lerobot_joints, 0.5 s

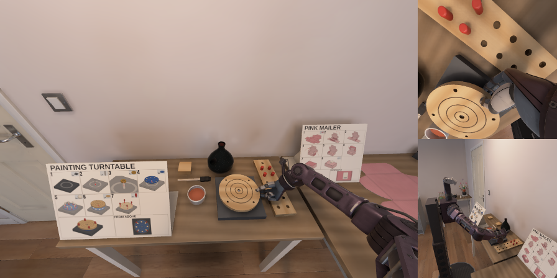R joints 46 56 -62 75 103 -66 98, 489 -236 60, 7 93 -35, -2 -35 -94, 8, tips 13 32 102, 19 52 106, 6 52 106, -9 36 47, -18 35 42. Torso joints 730. Base. Camera 137 -6 643, 78 -2 -62, -3 -100 0
{"j1.pos": 45.9, "j2.pos": 56.0, "j3.pos": -62.1, "j4.pos": 74.8, "j5.pos": 103.2, "j6.pos": -65.9, "j7.pos": 98.5, "grip.pos": 10, "thumb_x.pos": 12.7, "thumb_y.pos": 31.6, "thumb_z.pos": 102.4, "index_x.pos": 18.7, "index_y.pos": 52.0, "index_z.pos": 106.2, "middle_x.pos": 5.8, "middle_y.pos": 52.1, "middle_z.pos": 106.5, "ring_x.pos": -8.6, "ring_y.pos": 36.0, "ring_z.pos": 46.6, "little_x.pos": -18.3, "little_y.pos": 34.8, "little_z.pos": 42.4, "t1.pos": 729.7, "forward.pos": 0.0, "left.pos": 0.0, "turn_left.pos": 0.0}

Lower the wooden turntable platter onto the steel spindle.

{"j1.pos": 47.9, "j2.pos": 56.2, "j3.pos": -64.4, "j4.pos": 78.1, "j5.pos": 97.0, "j6.pos": -66.1, "j7.pos": 104.7, "grip.pos": 0, "thumb_x.pos": 15.6, "thumb_y.pos": 51.0, "thumb_z.pos": 94.3, "index_x.pos": 16.9, "index_y.pos": 35.5, "index_z.pos": 99.6, "middle_x.pos": 4.6, "middle_y.pos": 37.2, "middle_z.pos": 99.1, "ring_x.pos": -8.7, "ring_y.pos": 36.2, "ring_z.pos": 46.3, "little_x.pos": -17.9, "little_y.pos": 34.8, "little_z.pos": 42.4, "t1.pos": 729.7, "forward.pos": 0.0, "left.pos": 0.0, "turn_left.pos": 0.0}
